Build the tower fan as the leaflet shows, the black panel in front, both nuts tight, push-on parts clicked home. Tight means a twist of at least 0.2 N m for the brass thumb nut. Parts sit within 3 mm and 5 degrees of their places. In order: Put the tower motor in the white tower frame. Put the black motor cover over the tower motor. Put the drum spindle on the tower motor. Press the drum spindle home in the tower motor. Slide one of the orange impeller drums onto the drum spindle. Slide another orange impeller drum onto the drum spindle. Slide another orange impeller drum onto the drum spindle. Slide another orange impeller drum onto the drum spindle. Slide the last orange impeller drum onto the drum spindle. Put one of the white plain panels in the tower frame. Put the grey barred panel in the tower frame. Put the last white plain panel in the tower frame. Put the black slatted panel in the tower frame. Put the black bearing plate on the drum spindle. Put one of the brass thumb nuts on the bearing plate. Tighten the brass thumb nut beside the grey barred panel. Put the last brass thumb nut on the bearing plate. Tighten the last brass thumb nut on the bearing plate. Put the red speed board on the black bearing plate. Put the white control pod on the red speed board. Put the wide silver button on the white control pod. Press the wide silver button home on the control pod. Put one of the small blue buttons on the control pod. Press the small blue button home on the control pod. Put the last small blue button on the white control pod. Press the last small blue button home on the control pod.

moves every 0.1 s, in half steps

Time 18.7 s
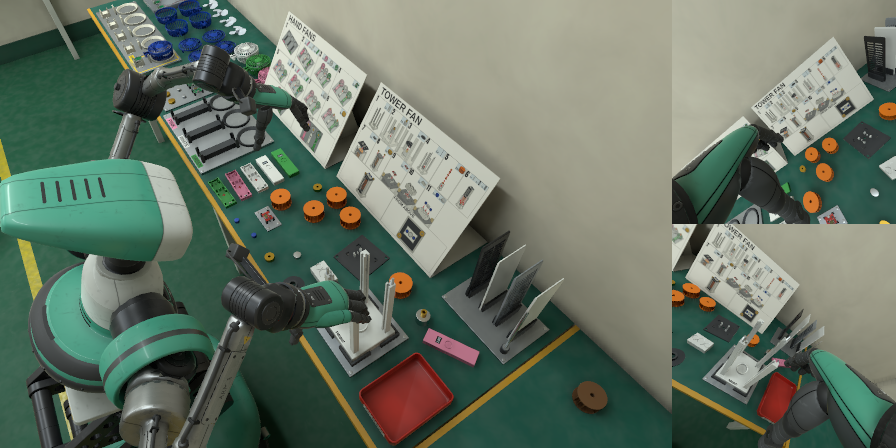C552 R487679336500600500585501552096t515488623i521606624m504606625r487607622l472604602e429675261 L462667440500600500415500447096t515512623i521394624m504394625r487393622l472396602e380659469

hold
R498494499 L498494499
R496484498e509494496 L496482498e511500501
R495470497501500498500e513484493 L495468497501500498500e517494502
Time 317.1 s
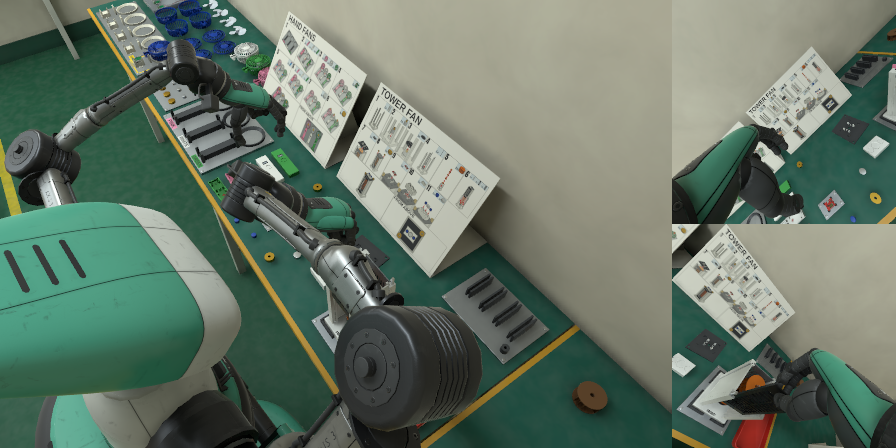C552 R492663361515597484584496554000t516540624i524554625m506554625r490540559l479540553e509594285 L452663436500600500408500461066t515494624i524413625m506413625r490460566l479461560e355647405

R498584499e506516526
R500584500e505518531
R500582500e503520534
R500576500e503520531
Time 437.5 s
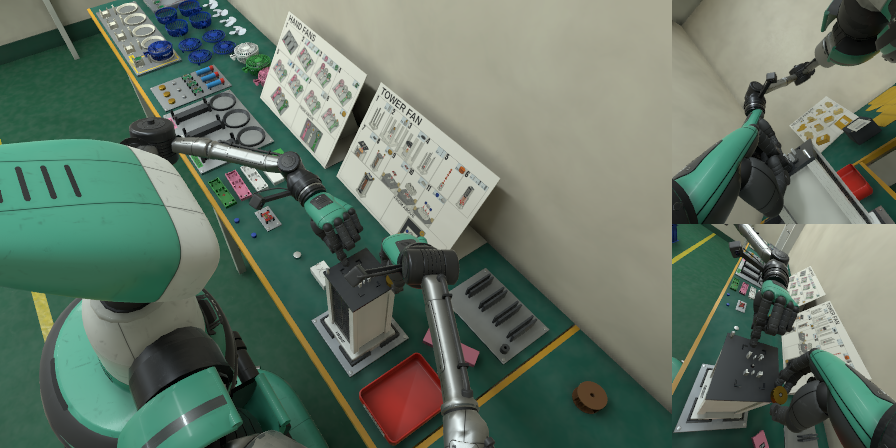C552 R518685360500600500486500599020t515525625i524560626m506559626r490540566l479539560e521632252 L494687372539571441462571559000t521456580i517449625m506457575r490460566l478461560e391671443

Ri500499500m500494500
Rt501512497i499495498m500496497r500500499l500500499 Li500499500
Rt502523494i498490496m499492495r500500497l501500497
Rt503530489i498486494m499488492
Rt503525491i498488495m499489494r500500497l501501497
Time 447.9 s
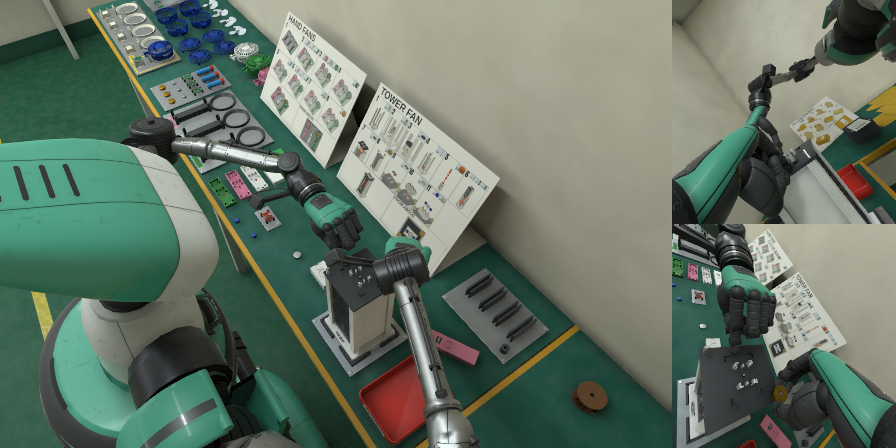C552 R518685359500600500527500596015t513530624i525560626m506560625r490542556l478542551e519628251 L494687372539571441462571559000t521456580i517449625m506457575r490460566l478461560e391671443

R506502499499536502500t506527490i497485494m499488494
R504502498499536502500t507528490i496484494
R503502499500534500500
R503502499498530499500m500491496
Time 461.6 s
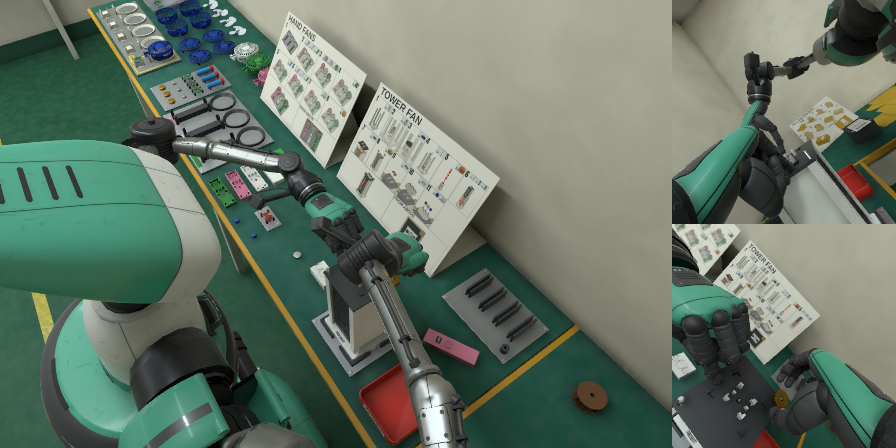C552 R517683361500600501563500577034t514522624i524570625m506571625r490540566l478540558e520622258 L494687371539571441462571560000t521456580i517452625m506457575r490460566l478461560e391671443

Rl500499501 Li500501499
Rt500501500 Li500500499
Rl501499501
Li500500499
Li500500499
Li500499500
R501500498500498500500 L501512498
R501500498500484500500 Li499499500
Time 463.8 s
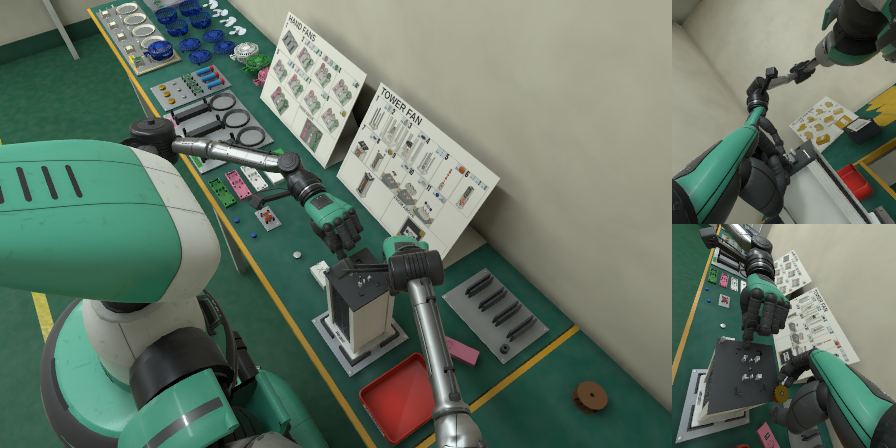C552 R518684359500600500504500600032t515523624i524570625m506571625r490540566l479539560e520631251 L494687372539571441462571560000t521456580i517450625m506457575r490460566l478461560e391671443

L502512497
Rt500505500i500495500m500495500
Rt500505500i500493500m500495500
Rt500504500i500494500m500495500
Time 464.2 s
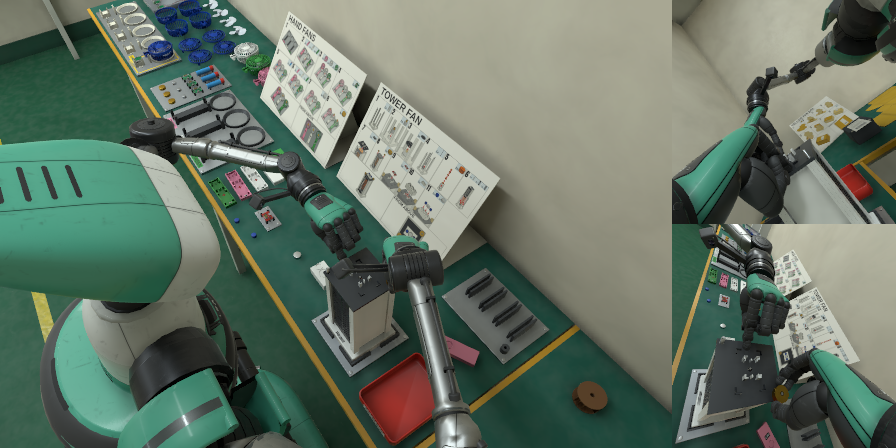C552 R518684359500600500504500600021t515529625i524564626m506564625r490540566l479539560e520631251 L494687372539571441462571559000t521456580i517449625m506457575r490460566l478461560e391671443

Rt500499500i500494500m500495500
Rt501510497i499495498m500496498r500500499l500500499
R501502498t502521493i498491496m500492496r500500497l500500497
Rt503530488i497487494m500488493l501500497
Rt504528489r500500497
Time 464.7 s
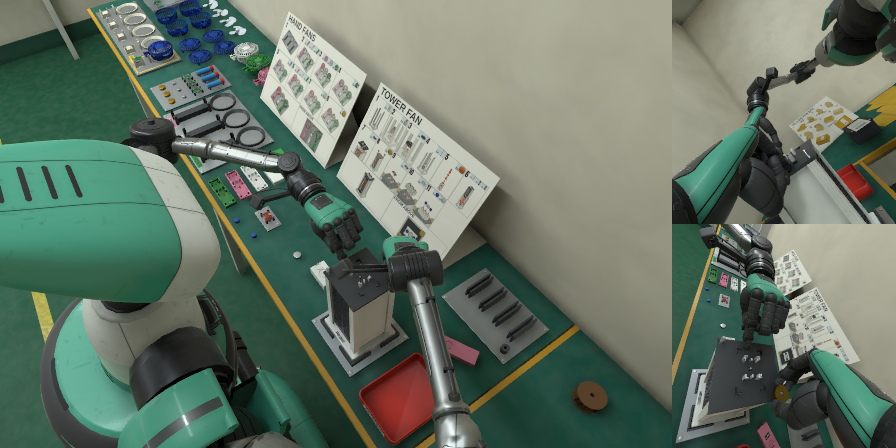C552 R517685359500600500504500600016t514531624i524561625m506562625r490540563l479539557e520631251 L494687372539571441462571559000t521456580i517449625m506457575r490460566l478461560e391671443

Ri497486495m499487494r500500497l501501497
hold
Rr500500497l500500498
Rr500500497l500500498
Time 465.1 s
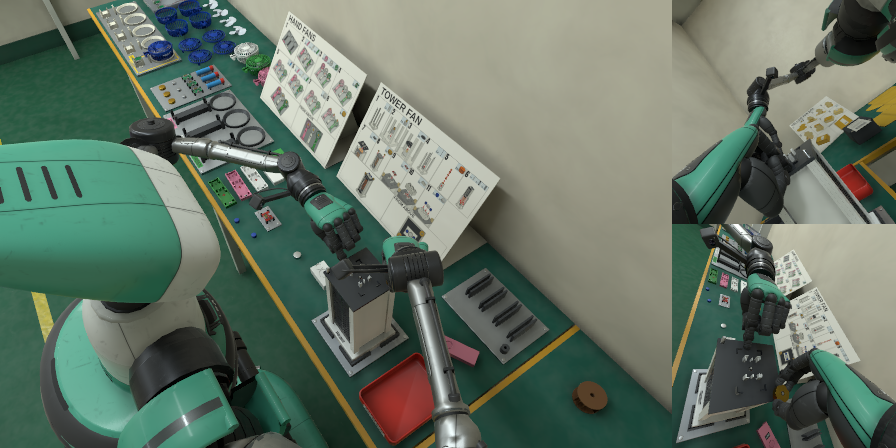C552 R517685359500600500504500600015t514532624i524562625m505562625r490540560l479540554e520631251 L494687372539571441462571559000t521456580i517449625m506457575r490460566l478461560e391671443

hold
hold
Rr500501498l500501498
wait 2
R503500499500506500500r499501499l500501499
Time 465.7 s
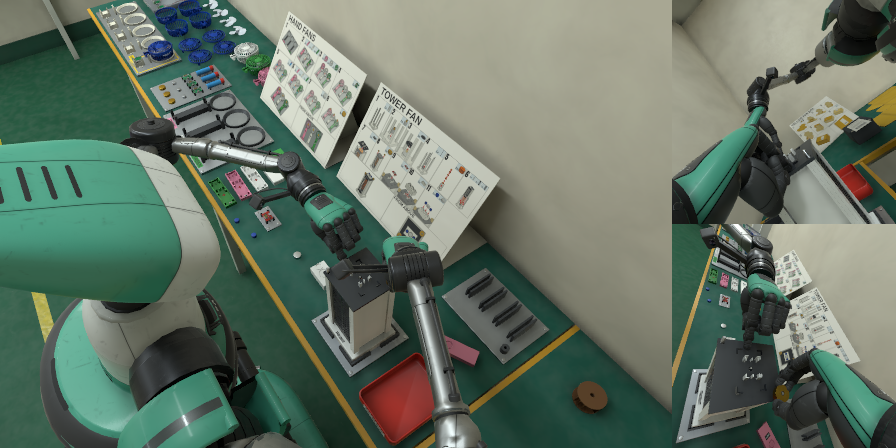C552 R517685359500600500504500600015t514532624i524562625m505562625r491541557l479541551e520631251 L494687372539571441462571559000t521456580i517449625m506457575r490460566l478461560e391671443

R503498499500514500500
R502498501500524500500e496484500
R502500501500532500500i498485495r500502500
R502500501500536500500
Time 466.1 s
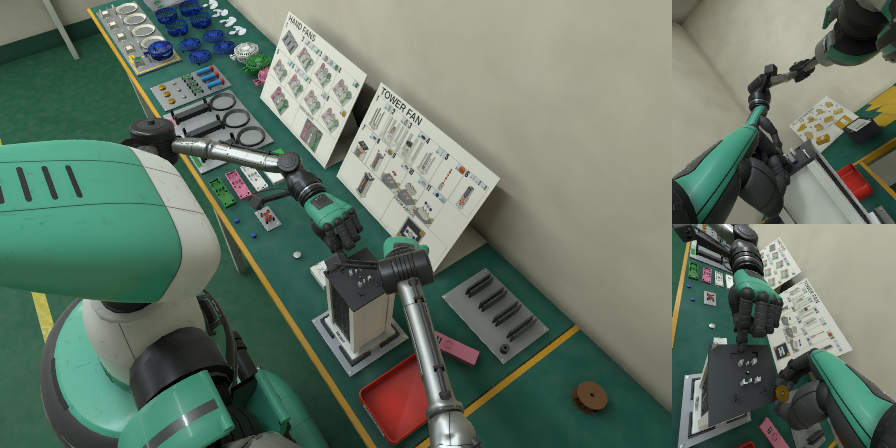C552 R517685359500600500520500598015t512532624i524561625m506563625r490542556l478541551e519629251 L494687372539571441462571559000t521456580i517449625m506457575r490460566l478461560e391671443

R502500501500536500500 Li500500499
R503500499500536500500t509527489i497487495m500486494
R503500499499538502500
R504500500499538502500e500478519
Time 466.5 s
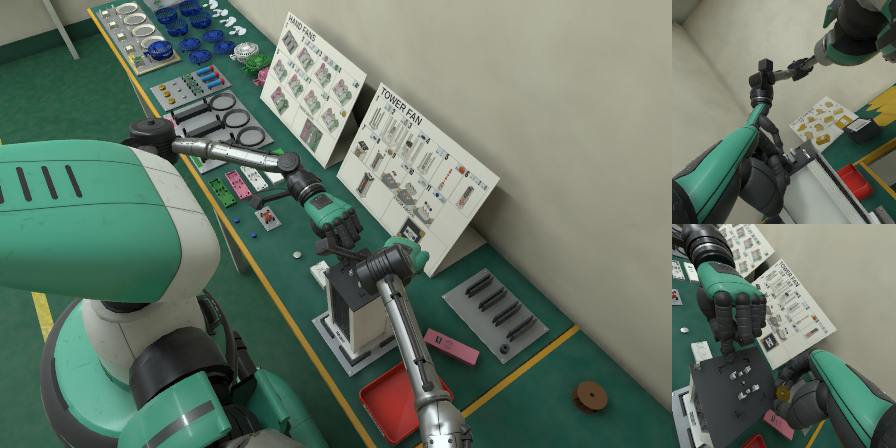C552 R517684360499600500545500589014t514532624i524559625m507564625r490543556l478541551e519626253 L494687372539571441462571559000t521456580i517449625m506457575r490460566l478461560e391671443

R504500500500538500500
R504500498500538500500t507526490i497490496m498484493
R507500497500538500500
R506500499497538501500 Li500501499
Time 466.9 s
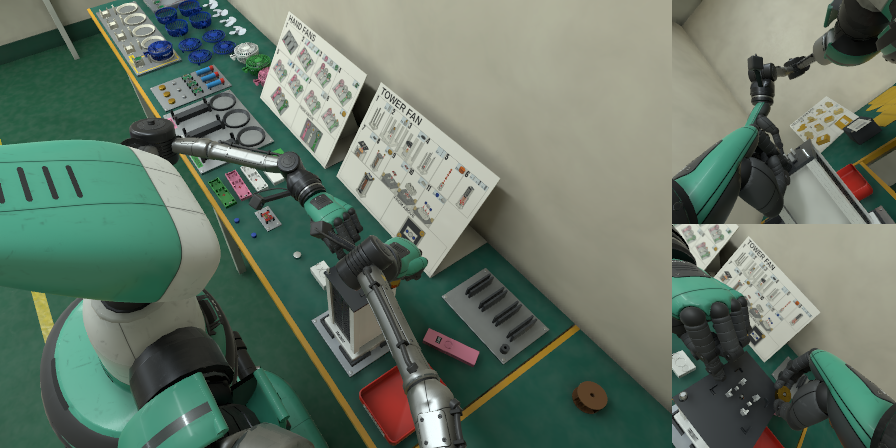C552 R517684360500600501567499574014t512532624i523557624m506565626r490543556l478541551e520622258 L494687372539571441462571559000t521456580i516448626m506457575r490460566l478461560e391671443

R506500499497536501500t510527489i499492497m500482492 Li500502499
R505502496500522500500
R505500496500510500500 Li500502499
Li500502499
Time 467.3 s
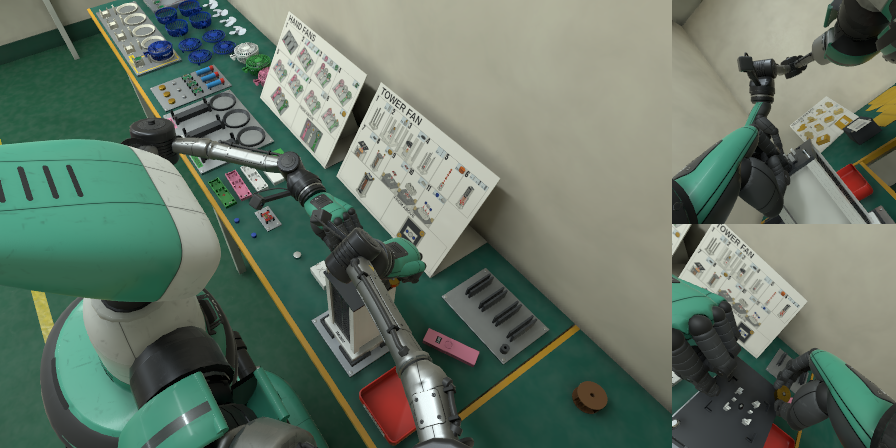C552 R517684360500600501578499562014t511532623i524556624m508565626r490543556l478541551e520620262 L494687372539570441462571559000t521456580i517449625m506457575r490460566l478461560e391671443

Rt512527489i497493497m497481491 Li500502499
Rt510521493i498495498m498485494 Li500502499
Rt503507498i499498499m500495498 Li500502499
Rt499499500i501500500m501501500 Li500502499
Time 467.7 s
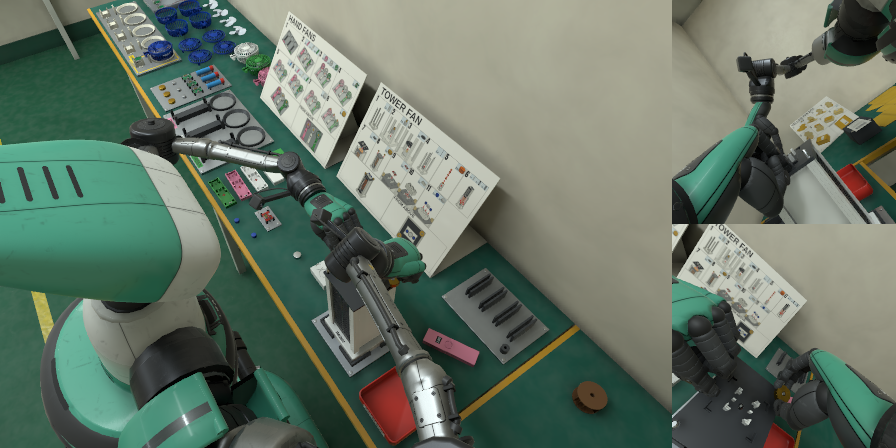C552 R517684360500600501579499562015t512532624i525558624m507565626r490543556l478541551e520620262 L494687372539571441462571559000t521456580i517449625m506457575r490460566l478461560e391671443

R505498496t499499500i500501500m501502500e497494501 Li500502499
Rt500499500i500501500m501502500e497494501 Li500502499
Rt500498500i499501500m501503500
R501500498t501495500i500506500m500505500r500499501l500499501
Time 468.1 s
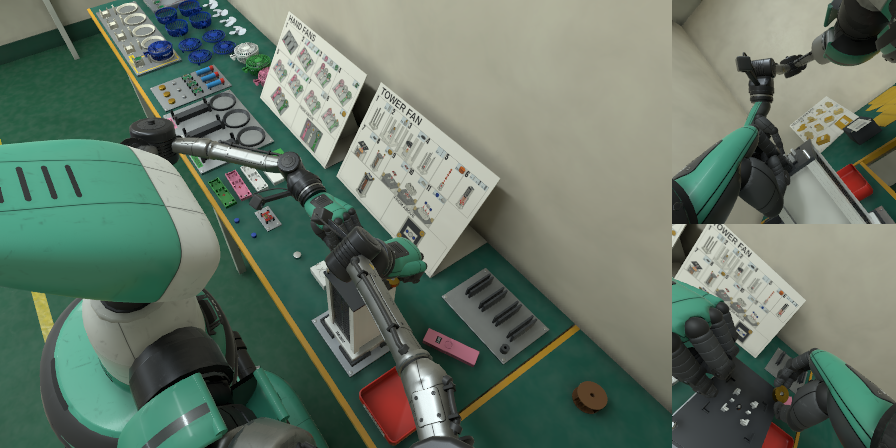C552 R517684360500600501579499561020t511529624i525560625m508568626r490543556l478541551e520619262 L494687372539571441462571559000t521456580i517450625m506457575r490460566l478461560e391671443

Rt503494500i499510500r500500503
Ri498511500m499501500r500499504l500498505
Rt502498500i499506500r500499503 Li500501499
Rt502499500i499501500r500498506 Li500501499
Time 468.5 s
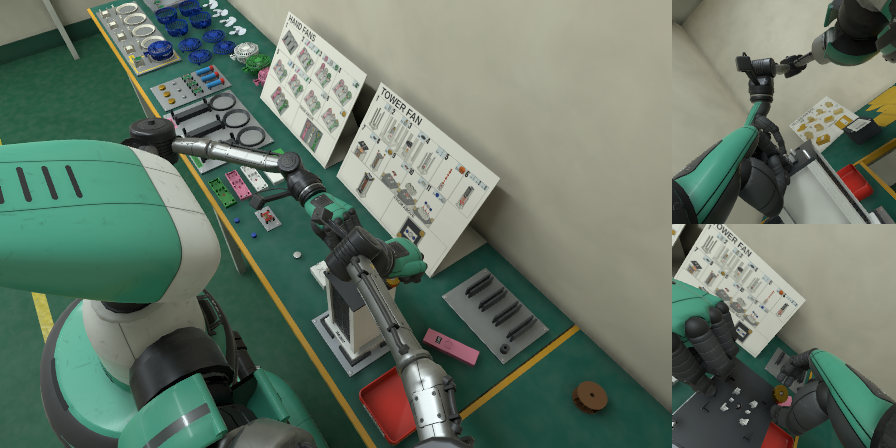C552 R517684360500600501579500561033t514523624i524572625m507571626r490542560l478539555e520619262 L494687372539571441462571559000t521456580i517450625m506457575r490460566l478461560e391671443

Rl501500504
Rr500498503l501500504 Li500501499
Rm499500499r500500502l501500502 L502496501i500501499
Rr500500501l500500501 L500476500
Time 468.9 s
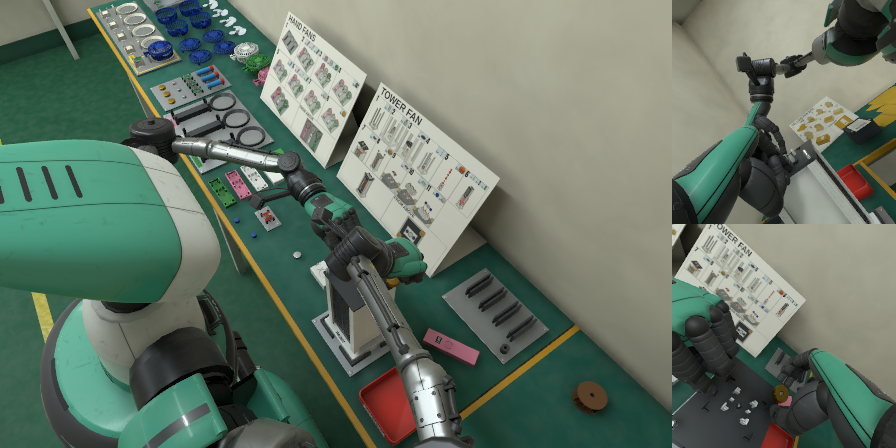C552 R517684360500600501579500561033t515523624i523571625m507571626r490540565l479539559e520619262 L494687372539571441462571560000t521456580i517451625m506457575r490460566l478461560e391671443

L498454503
L482442524i500499500
L468442546i500499500
L468454546
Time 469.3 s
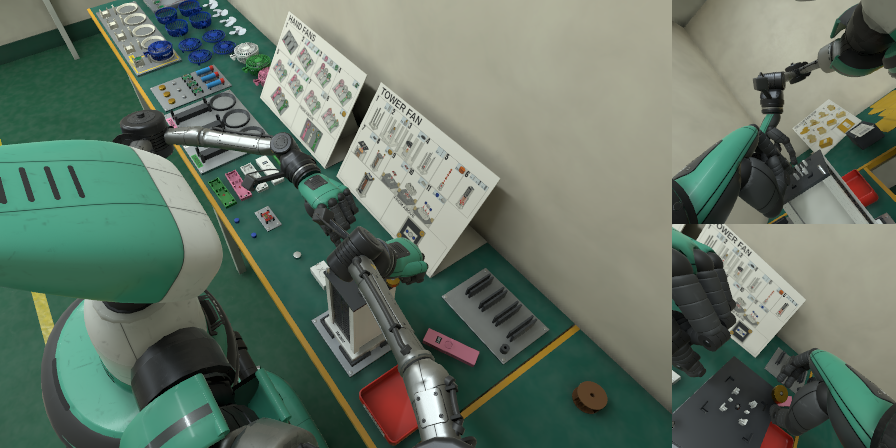C552 R518684359500600501579500561033t515523624i523571625m506571625r490540566l478539559e520619262 L491676377538571441461570560000t521456580i518454624m506457575r490460566l478461560e386666444

L476468534i500499500
L488484518
L497496505499502502500i500499500
L502500501
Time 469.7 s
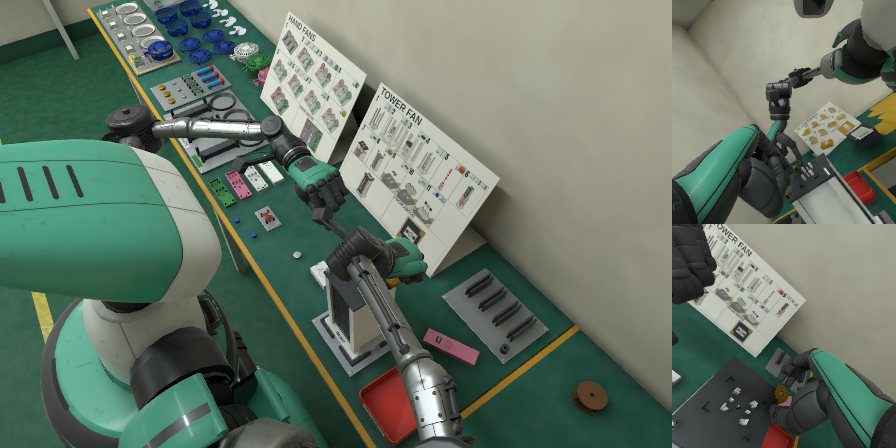C552 R517684360500600500579500561033t515523624i523571625m506571625r490540566l478539559e520619262 L488672381538571441461570560000t521456580i518455624m506457575r490460566l478461560e382664444

Li500499500
R500500500 Li499498501
Lt500499507i499489503m500500504
Lt498506527i498472505m499496521
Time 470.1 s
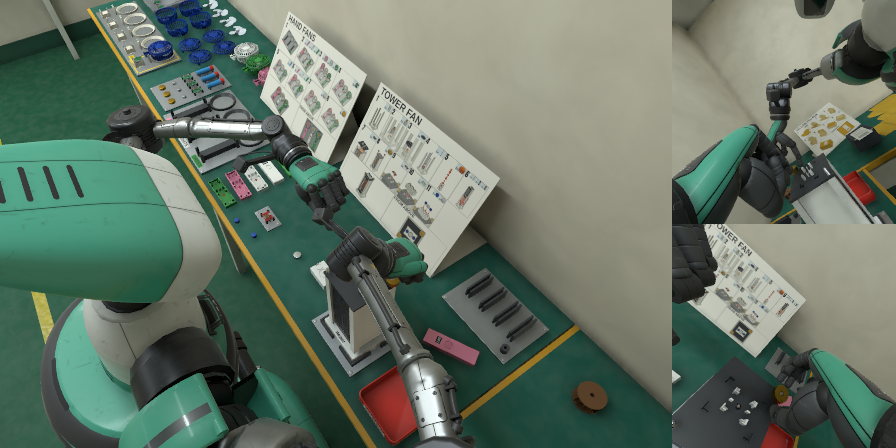C552 R518684360500600500579500561033t515523624i523571625m506571625r490540566l478539559e520619262 L488672382538571440462570560000t521456582i517452625m506457576r490460566l478461560e383664444

Lt495530542i500455503m499475542
Lt494553533i503452499m500451542l501500500
Lt496547514i506467496m500444525
Li505483496m501468507
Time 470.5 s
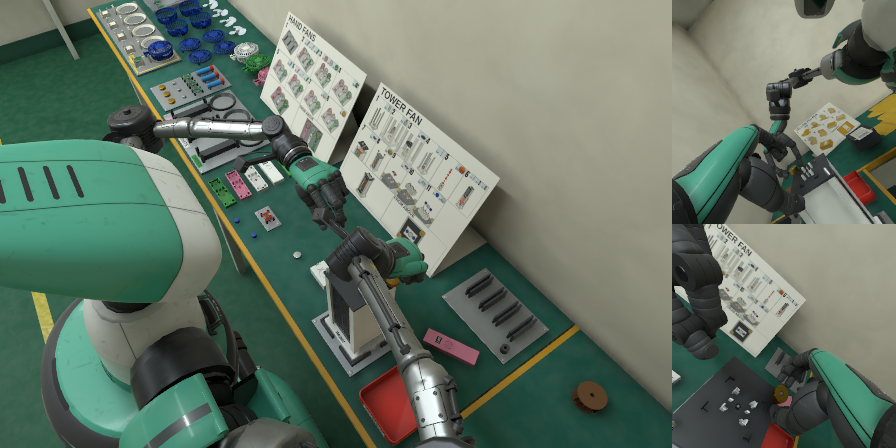C552 R518684360500600500579500561033t515523624i523571625m506571625r490540566l478539559e520619262 L488672382538571440462570560081t515502625i520402627m505411625r490460566l479461560e383664444

Lt500510498i504492498m501483500
hold
hold
R499468497
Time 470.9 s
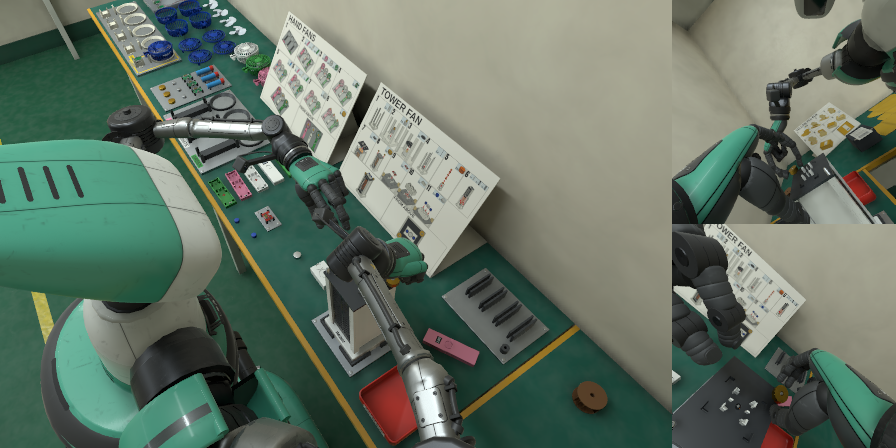C552 R518684360500600500579500561033t515523624i523571625m506571625r490540566l478539559e520619262 L488672382538571440462570560096t515512623i524395624m506394625r490460566l479461560e383664444

R503442492
R523444467500498500500
R547462438500496500500
R560474422500496500500e476544408
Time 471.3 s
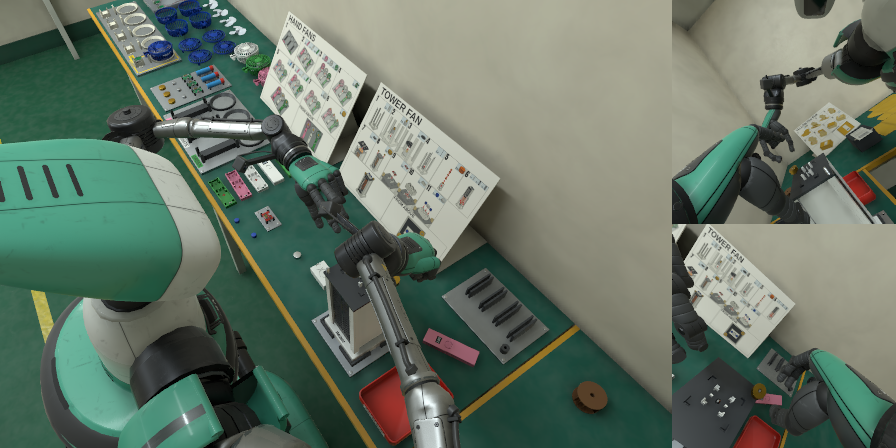C552 R523673353500600501578500562033t515523624i523571625m506571625r490540566l478539559e517621252 L488672382538571440462571560096t515512623i524394624m506394625r490460566l479461560e383664444

R563480417500496500500e470548414
R564482420498496499500
R564482420498496499500
R562482419
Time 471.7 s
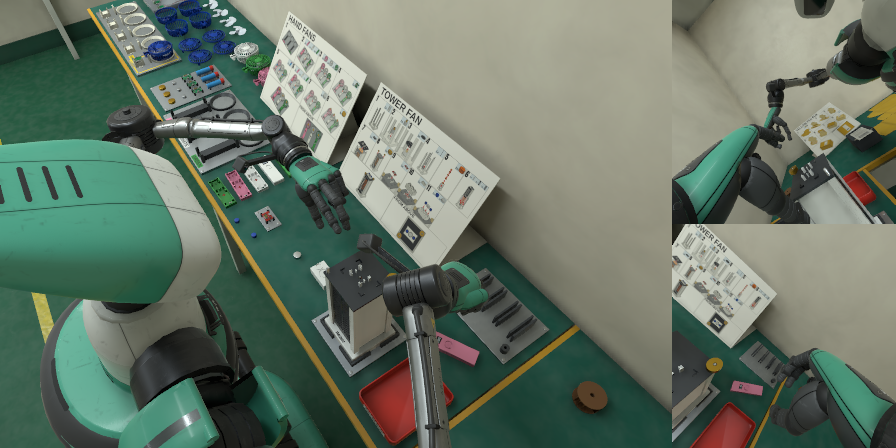C552 R536669335500600500576500565033t515523624i523571625m506571625r490540566l478539559e510633234 L488672382538571440462570560096t515512623i524394624m506394625r490460566l479461560e383664444

R562482419500496500500
R564482420498496499500
R564484420498496499500
R558484425498496499500
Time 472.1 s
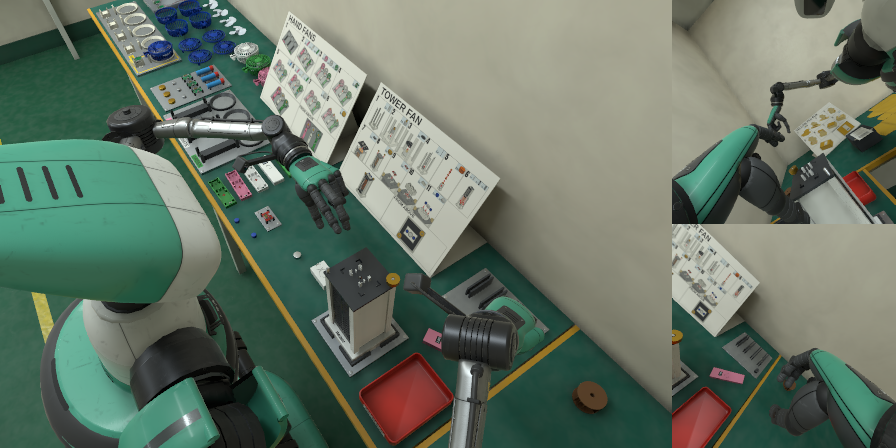C552 R550666318500600500574500567033t515523624i523571625m506571625r490540566l478539559e504644225 L488672381538571440462570560096t515512623i524394624m506394625r490460566l479461560e383664444

R550486434
R538488453500498500500
R525492469
R511496486
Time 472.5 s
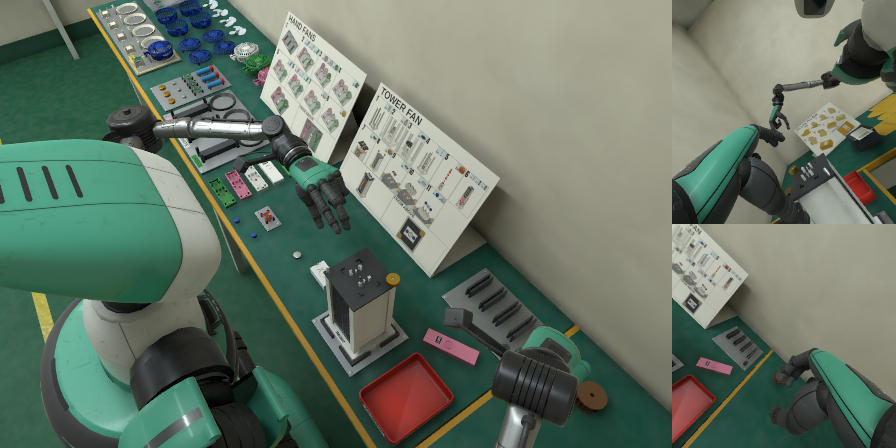C552 R559663307499600501573500568033t515523624i523571625m506571625r490540566l478539559e501647222 L488672381538571440461570560096t515512623i524394624m506394625r490460566l479461560e383664444

R502500497498500499500
hold
hold
hold
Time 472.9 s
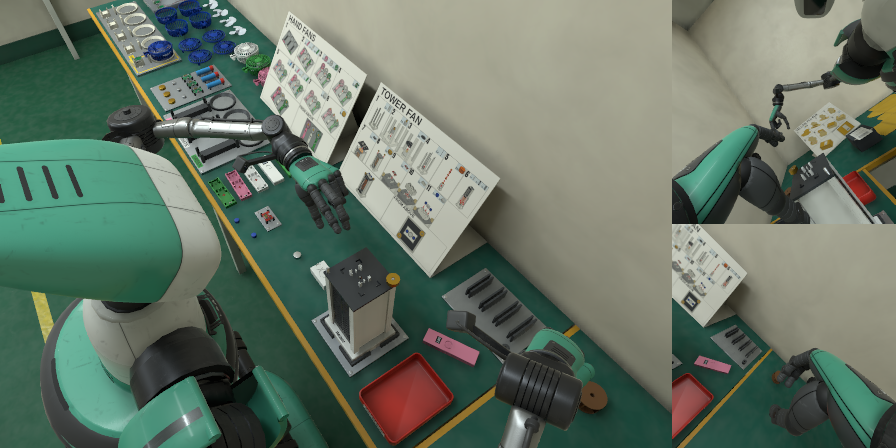C552 R559664306500600500573500568033t515523624i523571625m506571625r490540566l478539559e501647222 L488672382538571440462570560096t515512623i524394624m506394625r490460566l479461560e383664444

hold
R497498501
hold
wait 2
B499500500
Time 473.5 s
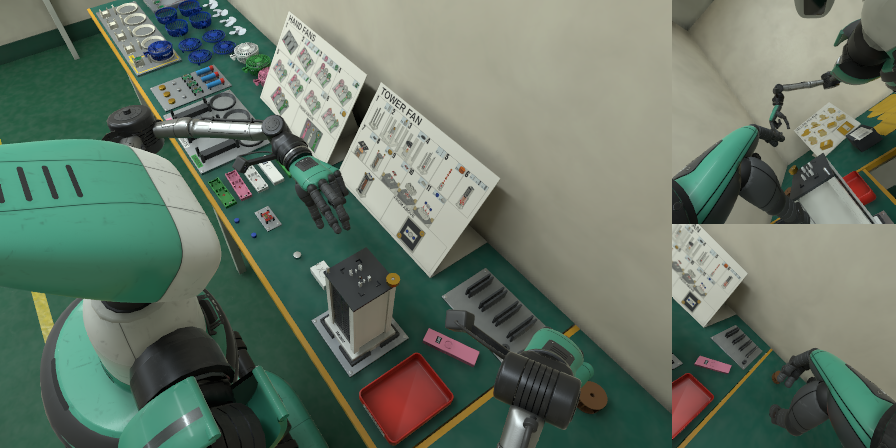C552 R559663306500600500573500568033t515523624i523571625m506571625r490540566l478539559e501647222 L488672382538571440462570560096t515512623i524394624m506394625r490460566l479461560e383664444

B493504500
B482511500
B470518499
B463522499
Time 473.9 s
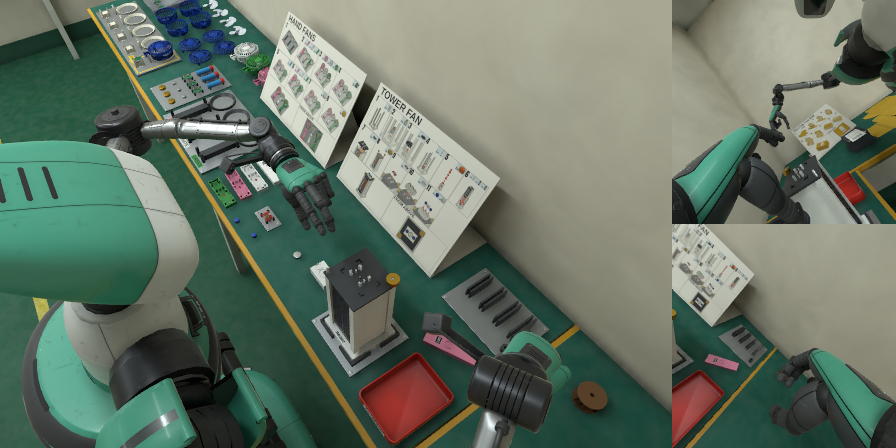C552 R549664305499600500573501568033t515523624i523571625m506571625r490540566l478539559e492647222 L478672381537571440461570560096t515512623i524394624m506394625r490460566l479461560e374664443

B460523500
B463521500
B471517500
B483510500
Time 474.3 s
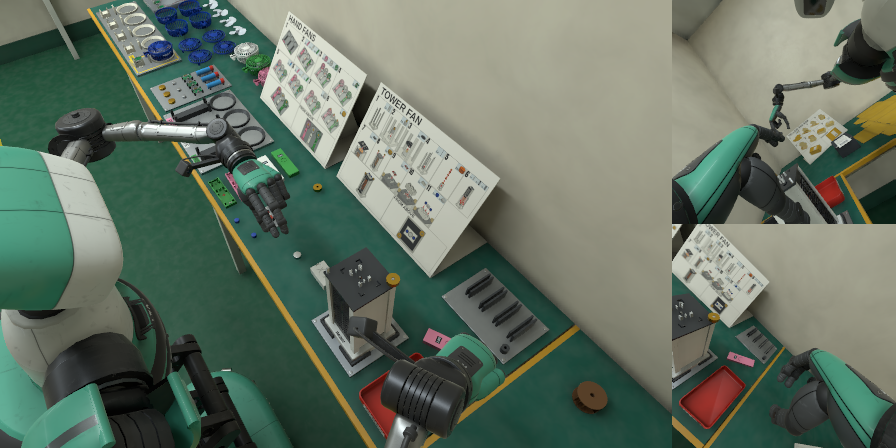C552 R530663304500600500573500568033t515523624i523571625m506571625r490540566l478539559e474647221 L460671380538571441462571560096t515512623i524394624m506394625r490460566l479461560e357664442

hold
L509502501
hold
hold
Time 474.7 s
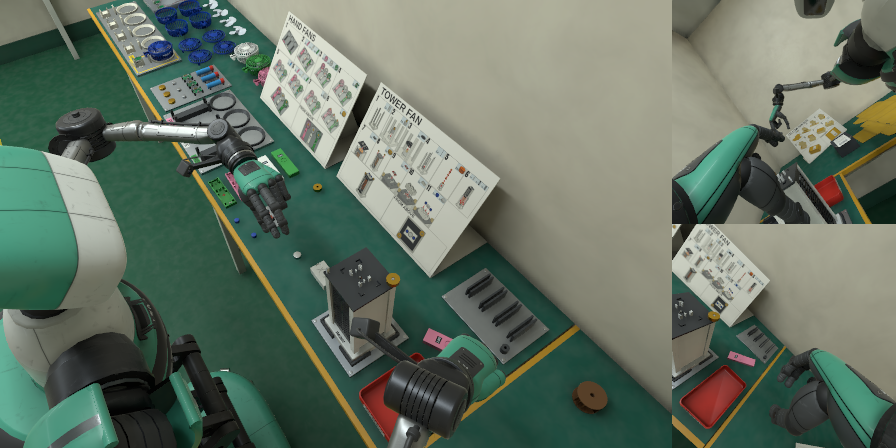C552 R532664304500600500573500568033t515523624i523571625m506571625r490540566l478539559e473647221 L461672380537571440461570560096t515512623i524394624m506394625r490460566l479461560e355664442

hold
hold
hold
hold
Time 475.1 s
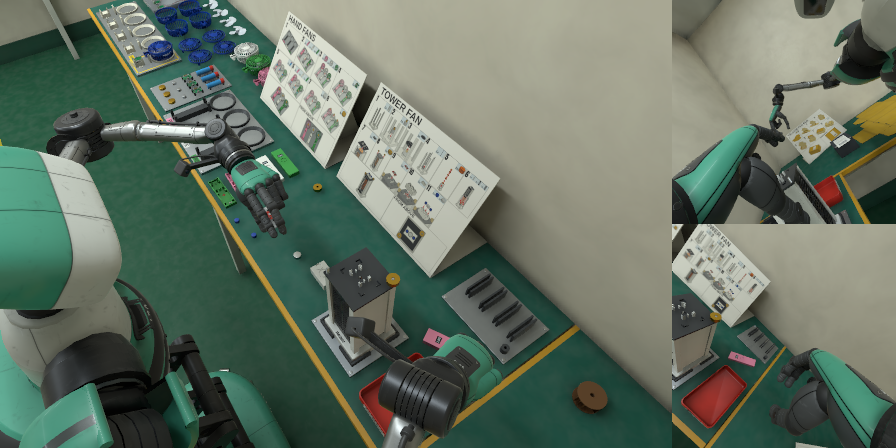C552 R531663305500600500573500568033t515523624i523571625m506571625r490540566l478539559e473647221 L460672380538571440462570560096t515512623i524394624m506394625r490460566l479461560e355664442

hold
hold
hold
hold
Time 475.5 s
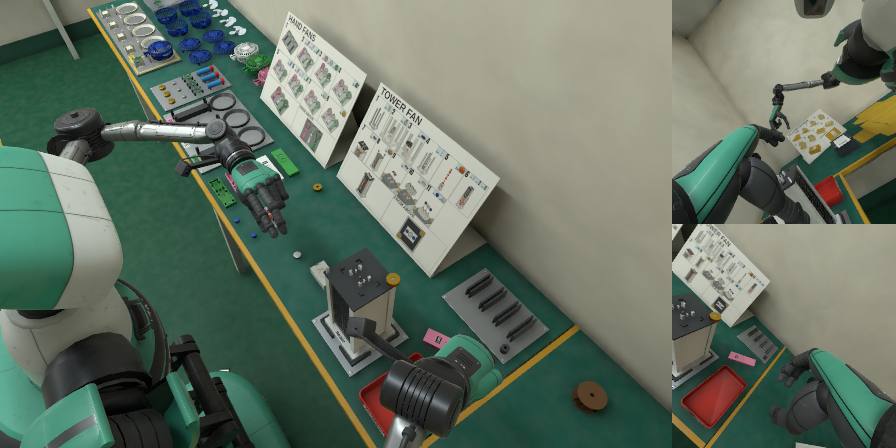C552 R531663304500600500573500568033t515523624i523571625m506571625r490540566l478539559e473647221 L460672380538571440462570560096t515512623i524394624m506394625r490460566l479461560e355664442

hold
L505512522502496504500t500491501i500507501m500505500
L507526548506490509500t500485501i500512501m500511500
L510538569510484514500t500485501i500513500m500513500
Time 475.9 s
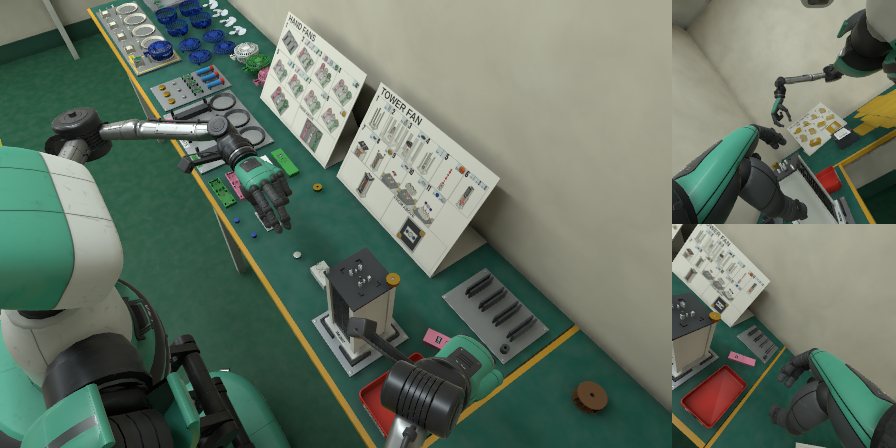C552 R531663304500600500573500568033t515523624i523571625m506571625r490540566l478539559e473647221 L461675387537574444456567560082t515500624i524405626m506402625r490460566l479461560e354663442

L513544580511480516500t500487500i500511500m500512500
L513546587512480518500t500487500i500512500m500512500
L515548588512480518500t500486500i500512500m500512500
L516548589514480519500t500487500i500512500m500512500
